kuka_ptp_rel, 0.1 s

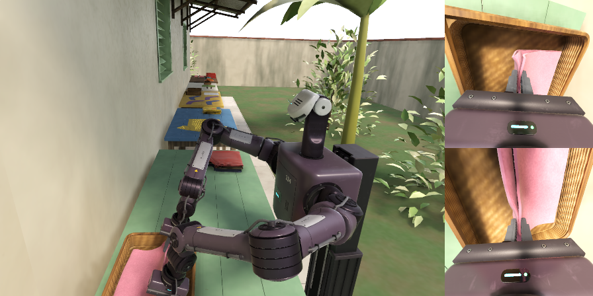R joints 109 20 -125 100 -57 -9 84, 545 -90 876, 36 -4 -93, 93 -9 37, 8. L joints 106 37 -123 100 -53 -9 55, 569 168 876, 36 -4 -93, 93 -9 36, 7. Torso joints 699. Base. Camera 501 799 1625, -16 -92 -35, -99 16 3

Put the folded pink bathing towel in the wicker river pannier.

R: PTP_REL {A1 -0.59, A2 -0.09, A3 -0.29, A4 0.81, A5 0.28, A6 -1.06, A7 0.75}
R: GRIP(5.6)
L: PTP_REL {A1 -0.59, A2 0.40, A3 -0.24, A4 0.89, A5 0.44, A6 -1.05, A7 0.21}
L: GRIP(4.8)
